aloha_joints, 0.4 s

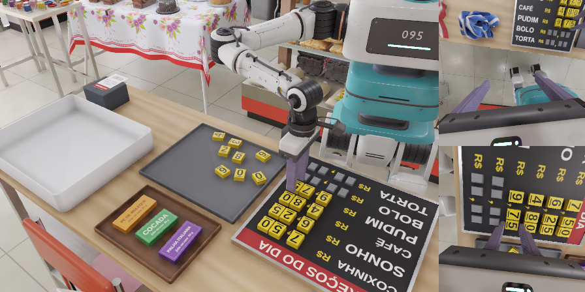R joints 87 48 -92 107 87 -86 -15, 441 -210 891, 0 0 -100, 96 -27 0, 41. L joints 130 45 -82 122 -45 103 -95, 266 158 1159, 0 0 -100, 0 -100 0, 128. Torso joints 358. Base. Camera 1171 -112 1573, -73 -31 -61, -36 93 -5
[2.271, 0.779, -1.429, 2.132, -0.791, 1.799, -1.656, 1.00, 1.517, 0.836, -1.607, 1.871, 1.517, -1.508, -0.263, 0.32, 0.358, 0.000, 0.000, 0.000]

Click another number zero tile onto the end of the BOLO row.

[2.271, 0.778, -1.429, 2.132, -0.791, 1.798, -1.655, 1.00, 1.546, 0.908, -1.577, 1.899, 1.549, -1.549, -0.188, 0.28, 0.358, 0.000, 0.000, 0.000]
